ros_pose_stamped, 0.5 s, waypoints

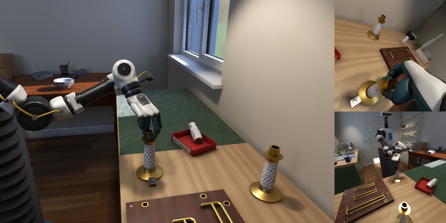R 544 -363 163, 0 0 -100, 31 -95 0, 21, tips 13 29 124, 24 65 125, 6 66 125, -10 42 56, -22 42 51. Base. Camera 240 -1006 526, 47 80 -37, 87 -49 2
pose: {position: {x: 0.5438, y: -0.3634, z: 0.1627}, orientation: {x: 0.987, y: 0.159, z: 0.000, w: 0.001}}
gripper: {position: 0.0213}
thumb: {thumb_x: 0.0129, thumb_y: 0.0294, thumb_z: 0.1239}
index: {index_x: 0.0244, index_y: 0.0653, index_z: 0.1250}
middle: {middle_x: 0.0058, middle_y: 0.0661, middle_z: 0.1253}
ring: {ring_x: -0.0100, ring_y: 0.0422, ring_z: 0.0561}
little: {little_x: -0.0218, little_y: 0.0416, little_z: 0.0510}
base: {forward: 0.0000, left: 0.0000, turn_left: 0.000}

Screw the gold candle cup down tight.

pose: {position: {x: 0.5439, y: -0.3639, z: 0.1629}, orientation: {x: 0.988, y: 0.156, z: 0.000, w: 0.000}}
gripper: {position: 0.0312}
thumb: {thumb_x: 0.0129, thumb_y: 0.0236, thumb_z: 0.1242}
index: {index_x: 0.0243, index_y: 0.0713, index_z: 0.1250}
middle: {middle_x: 0.0060, middle_y: 0.0717, middle_z: 0.1255}
ring: {ring_x: -0.0100, ring_y: 0.0415, ring_z: 0.0561}
little: {little_x: -0.0213, little_y: 0.0415, little_z: 0.0514}
